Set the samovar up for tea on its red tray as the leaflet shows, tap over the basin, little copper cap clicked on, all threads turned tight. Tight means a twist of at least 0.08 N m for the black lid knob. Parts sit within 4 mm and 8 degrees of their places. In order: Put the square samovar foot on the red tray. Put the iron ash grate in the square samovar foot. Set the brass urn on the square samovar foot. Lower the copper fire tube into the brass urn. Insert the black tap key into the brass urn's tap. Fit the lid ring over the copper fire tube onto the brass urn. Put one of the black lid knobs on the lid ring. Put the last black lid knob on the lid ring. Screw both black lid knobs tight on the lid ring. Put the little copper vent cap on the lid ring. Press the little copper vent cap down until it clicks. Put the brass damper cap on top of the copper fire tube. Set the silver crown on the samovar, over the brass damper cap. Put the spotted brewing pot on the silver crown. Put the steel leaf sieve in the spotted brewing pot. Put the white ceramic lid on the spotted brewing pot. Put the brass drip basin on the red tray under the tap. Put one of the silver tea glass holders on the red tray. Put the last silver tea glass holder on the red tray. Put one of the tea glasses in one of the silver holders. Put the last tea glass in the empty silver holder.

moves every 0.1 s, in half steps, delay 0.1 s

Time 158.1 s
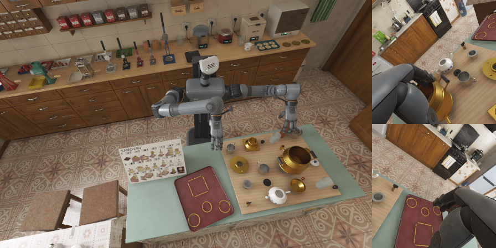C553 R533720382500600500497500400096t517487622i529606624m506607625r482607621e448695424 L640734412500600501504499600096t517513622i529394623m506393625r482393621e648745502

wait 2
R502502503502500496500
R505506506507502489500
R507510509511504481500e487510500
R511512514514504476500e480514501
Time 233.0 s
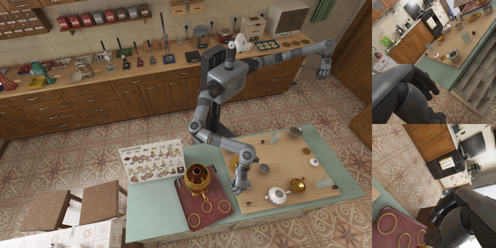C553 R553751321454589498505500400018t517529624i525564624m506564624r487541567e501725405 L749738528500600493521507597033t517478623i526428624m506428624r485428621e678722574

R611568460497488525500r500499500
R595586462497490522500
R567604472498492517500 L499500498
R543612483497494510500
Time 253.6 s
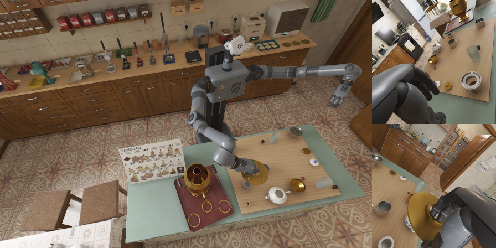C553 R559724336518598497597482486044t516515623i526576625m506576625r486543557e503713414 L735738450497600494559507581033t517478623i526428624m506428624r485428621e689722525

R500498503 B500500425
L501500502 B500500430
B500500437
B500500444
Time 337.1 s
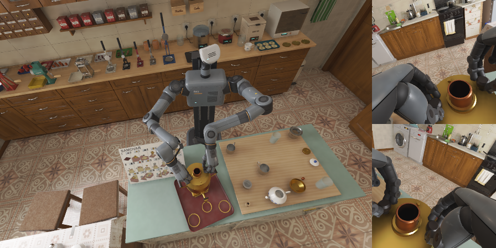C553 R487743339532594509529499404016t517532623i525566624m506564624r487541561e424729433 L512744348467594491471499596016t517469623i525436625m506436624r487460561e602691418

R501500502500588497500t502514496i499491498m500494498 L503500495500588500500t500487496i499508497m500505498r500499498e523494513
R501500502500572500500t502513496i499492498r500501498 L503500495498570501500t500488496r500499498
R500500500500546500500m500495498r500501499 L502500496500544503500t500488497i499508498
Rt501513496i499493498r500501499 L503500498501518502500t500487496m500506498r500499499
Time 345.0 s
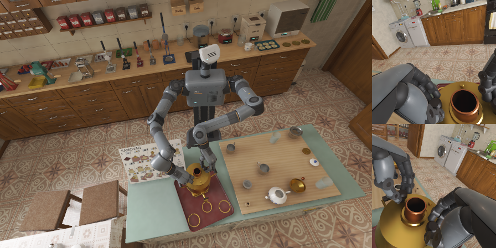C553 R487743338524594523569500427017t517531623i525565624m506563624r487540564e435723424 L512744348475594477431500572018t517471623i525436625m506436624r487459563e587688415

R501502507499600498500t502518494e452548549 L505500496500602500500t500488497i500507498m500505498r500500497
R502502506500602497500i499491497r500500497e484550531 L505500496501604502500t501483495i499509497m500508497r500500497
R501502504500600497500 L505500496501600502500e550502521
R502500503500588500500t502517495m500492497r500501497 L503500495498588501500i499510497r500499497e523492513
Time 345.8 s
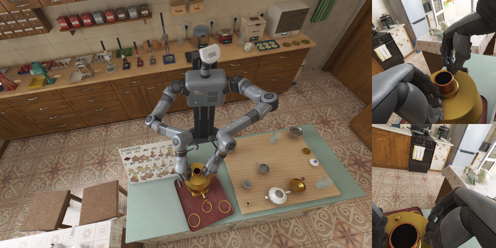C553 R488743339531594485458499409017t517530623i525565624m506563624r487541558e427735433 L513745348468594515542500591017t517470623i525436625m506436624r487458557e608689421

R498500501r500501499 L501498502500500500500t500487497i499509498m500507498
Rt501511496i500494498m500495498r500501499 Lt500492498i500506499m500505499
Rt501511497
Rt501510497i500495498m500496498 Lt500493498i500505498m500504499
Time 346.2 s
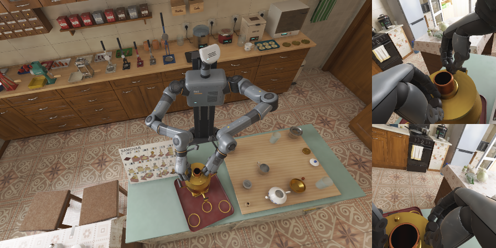C553 R488743339531594485458499409017t517530623i525565624m506563624r486543557e428735433 L513744349468594515543500590017t517470623i525436625m506436624r486458557e608690421

R497498500500498500500t500505499i500498500m500498500 L500498500500496500500t500497499i500503499m500502499
R499496498500492500500t500501500i500500501m500501500 L502498499500492500500t500499500i500500499m500500499
R499496498500474500500t500499500i500501500m500501500 L501496502500474500500t500501500i500499500m500499500
R499498498500452500500t500499500i500502500m500502500 L501496504502452499500t500501500i500498500m500498500
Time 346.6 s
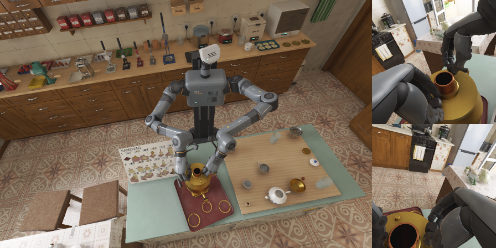C553 R488743339531594486462499407019t517529623i525566625m506564624r486543556e427735433 L513744348468594513538500593020t516471623i525435625m506435624r486458557e608689421

R497498500500428500500t500498500i500502500m500502500 L499498506502428499500t500502500i500498500m500498500e495504497
R498498497500410500500i500502500m500502500 L497500505500410500500t500502500i500498500m500497500
R501498494500398500500t500499500 L495502504498398501500m500499500
R501498492500394500500m500501500r500499501 L495500504500394500500i500498500r500501503
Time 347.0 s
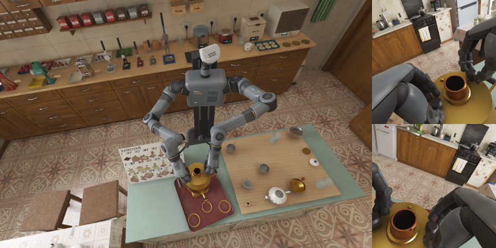C553 R487743339533594506519500402024t517527623i525568625m506566624r486543556e424732434 L513744349466594494482499598024t516473623i525432625m506432624r486458557e606689420

R502498493499400498500t500499500m500501500r500499505 L495500504500398500500i500499500r500501505e402492473
R503498495499406498500m500501500r500499505 L493500503500406500500t501501500r500501505
R504498499500418500500r500498506 L495502504502418499500r500501505e402500486
R506498501498436501500r500499505 L497502505503434498500r500501504e417496495
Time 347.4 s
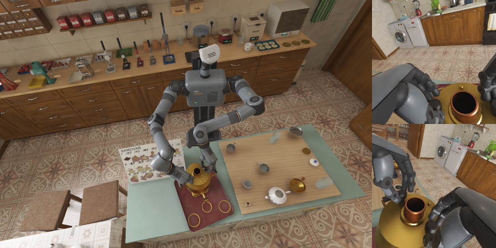C553 R487743338521594527580499439025t517526623i525569625m506567624r487542561e436723424 L512744348478594473421500561026t517474623i525431625m506432624r487459561e587688415

R503500500498460501500r500499504 L498500504502460499500i500501500r500501504
Rr500500503 L498500504500484500500
R498500501500496500500 L500500503m500499500r500500502
hold
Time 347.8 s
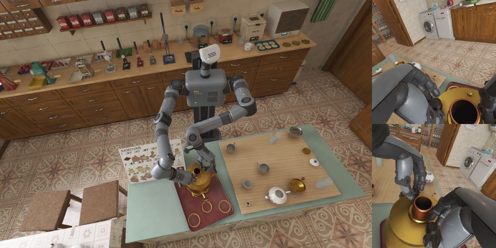C553 R487743338514594531592499461025t517526623i525569625m506567624r487540566e449713417 L512744348486594469408500539026t517474623i525432625m506432624r487460566e576688414

hold
Li500502500
R500502500t500504500i500495500m500496500 L500500500t500495500i500505500m500505500
R500502500 L499502498
R500502500
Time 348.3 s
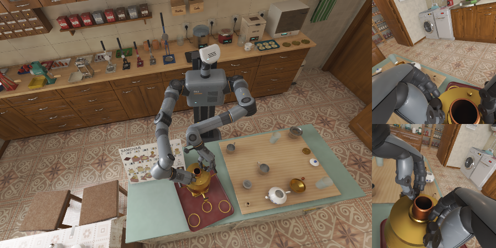C553 R487743338514594531592499461022t517528623i525566625m506566624r487540566e450713417 L512744348486594469408500539022t517472623i525435625m506434625r487460567e576688414

R499502498500504500500t500506498i500498499m500498499 L500502500500504500500t500495499i500504499m500501499r500500499
R497504500500524500500t502517495i499493498m500493497r500500497 L500504500500524500500t501489497i500506498m500504498r500500497
R496504501501548502500t502524491i499490496m500490495 L502504499500546500500t501490497m500503498e555490505
R495502504501570502500t502522492i499489496r500500497 L504502499500568500500t501489497i499507498m500506498r500500497
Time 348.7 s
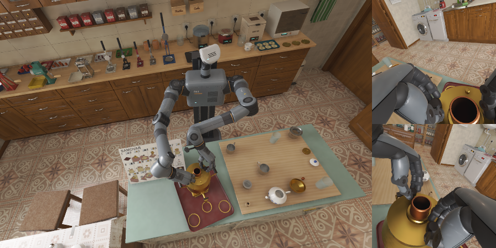C553 R487743338517594529587499450017t517531623i525565624m506564624r487540565e446716418 L512744348483594471414500550018t517470623i525437625m506435624r487460565e578688414

R495502504500586500500t502522492i499487496m500489496r500500497 L506502498500586500500t501487496i499508498m500507498r500500497e595494516
R497502505499598498500r500500497 L506502498500598500500t501484496i499509498m500508498r500500497
R498502507499604498500 L506502498500604500500t500484495r500500497e596508528
R499502506500602500500t502520493i499488496r500500497e469530535 L505502496500604500500t500485496m500506498r500500497
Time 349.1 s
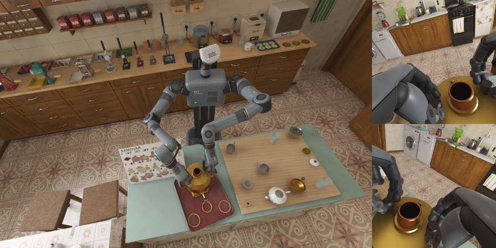C553 R487743339531594512538500408016t517531623i525565624m506564624r487540561e427728430 L512744348468594487462500592017t518470623i525437625m506436624r487460561e597687417

R501502504500600500500t502518494i499489497m500491497 L505502496500600500500t500489497i499507498m500505499e550502521
R501502502499588498500t502517495i499490497m500492497r500501497 L503502495500588503500t500492498i500506498m500504499r500499498
R500502500499572498500 L503502495500572503500t499493498m500504499r500499498e507502502
R500500500500546500500t502516495i499491497m500493497 L502502496498544501500t499494499i500505499m500503499
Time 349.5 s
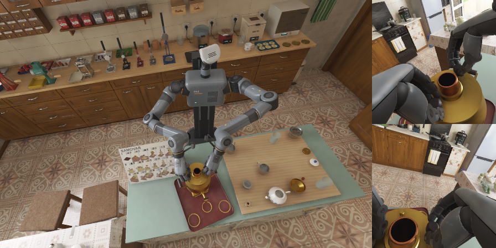C553 R488743339533594491477499403017t517531623i525565624m506564624r487541558e424733434 L512744349467594509524499597017t518470623i525437625m506435624r487459559e608688421

Ri499492498m500494498r500501499 L502502499500518500500t499495499r500499499
Rt502515496
R497500500500500500500r500501499 L502502499i500505498m500503499r500499500
Lt499497499i500504499
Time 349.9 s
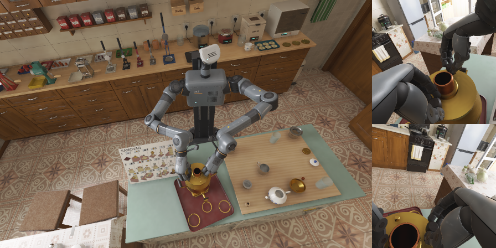C553 R488743339531594485458499409017t517530623i525565624m506563624r487542557e427734433 L513744348468594515543500590018t517470624i525436625m506435624r487458557e608688421

Rt501513496i499493498m500495498 Lm500502500r500500501
R499500498500496500500t500506498i500497499m500498499 L503500500500496500500t500499500i500502500m500501500
R499498498500492500500t500499500i500501500m500501500 L503498500500492500500t500499500i500500501m500499500r500500499
R498498497500474500500t500499500 L501498502502474499500t500501500i500499500r500500499
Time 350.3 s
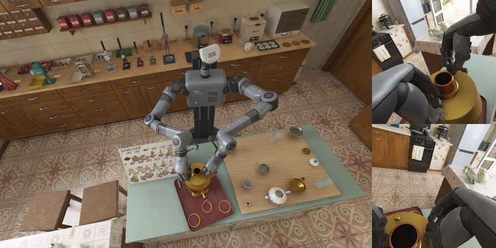C553 R488743339531594485459499409018t517530623i525565624m506564624r486543556e426734433 L513744348468594514541500591019t517471624i525436626m506434625r487458558e608688421

R498498497501452502500t500499500i500502500m500502500 L501500502502450499500t500502500i500498500m500498500
R498498497500428500500t500499500i500502500m500503500 L498500504500428500500t500503500i500498499m500498500e491502495
R498498497500408500500 L497498505500410500500t500503500i500498499m500497500
R501498494500398500500t500499500 L497498505501398502500i500498499m500499500
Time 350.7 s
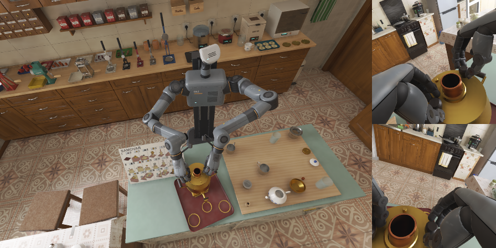C553 R487743339534594500500500400023t518527623i525567625m506566624r486543556e424732434 L513744349466594501501499600024t517473624i525433625m506432625r487458557e607687421

R501496492499394498500r500499501 L494498502500394500500m500501500r500500501
R502498493499398498500r500499502 L494500502500398500500i500498500m500501500r500501505
R503498495499406498500 L494502502502404499500i500499500r500502506e397496480
R506498498500420500500 L495502504502418499500r500502507
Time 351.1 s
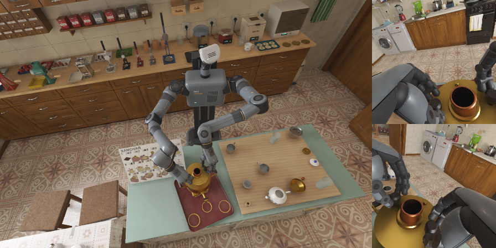C553 R487743338525594523569500428024t518527623i525568625m506567624r487542557e431725427 L512744348474594477431499573026t517475624i526431625m506432625r487459559e593687416

R504498499498436501500r500500502 L497500505500436497500i500501500r500501505e415492496
R503500500498460501500t499499500r500499505 L498500504502460499500r500500504
R501500502500484500500r500499506 L498498504502482499500
Rm500501501r500499505 L500500503
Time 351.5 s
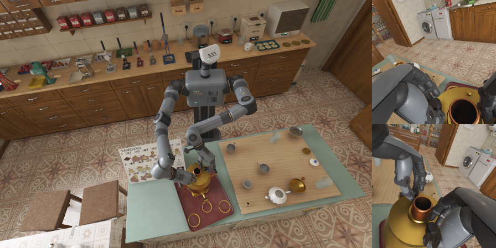C553 R488743338514594531592499461025t517527623i525568625m506567624r487541561e449713417 L512744348486594469408500540026t517475624i525432625m506432625r487460566e576686415

R497500500498500501500r500500504 L498500501500500500500
L500500500
Rm500499500r500500502 Lt500499500i500501500m500501500
Rt500502500i500497500m500497500 Lt500497500i500503500m500502500
Rt501509498i500495499m500495498r500500499 Lt501490498i500505499m500505499r500500499
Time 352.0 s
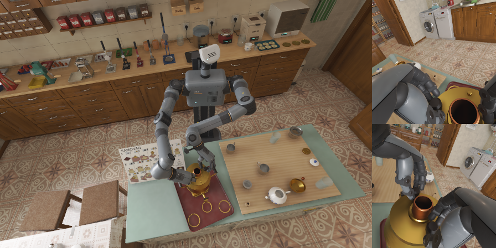C553 R487743338514594531592499461025t517526623i525568625m506568625r487540566e449713417 L512744348487594469408500539026t517474624i525432625m506432625r487460567e575686415

R500502500t500502500i500498500m500497500r500500501 L500502500t500498500i500503500m500503500r500500501
Rt500504499i500497499m500497499r500500499 Lt500493498i500504499m500504499r500500499
R498502501500516500500t501515496i499491498m500492498r500500498 L500502500500516500500t501485496i499508498m500508497r500500497
R497504500500538500500t503527490i499486495m500487494r500500497 L502502499500538500500t502476492i499512496m500511495
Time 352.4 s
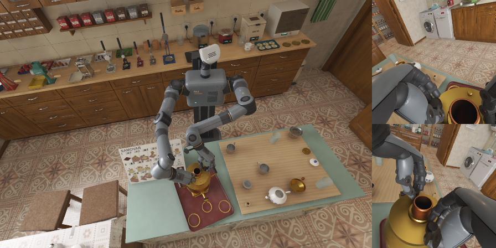C553 R487743338514594530592499461020t517529623i525566625m506565624r487540567e449713417 L512744348487594469408500539020t517471623i525435625m506435625r487460567e575686415

R494502502500560500500t504528489i499486495r500500497 L502502499500560500500t502479493i499510497r500500497
R495502504502580499500t503526490m500488495r500500497 L504502499500580500500i499510497r500500497e592494513
R497502505502594499500t503523492i499486496m500489496r500500497 L506502498498594501500t501482494i499509497m500510497
R498502507500602500500t503522492i499487496m500490496r500500497e434542558 L506502498498602501500t501483495m500509497r500500497e601504527
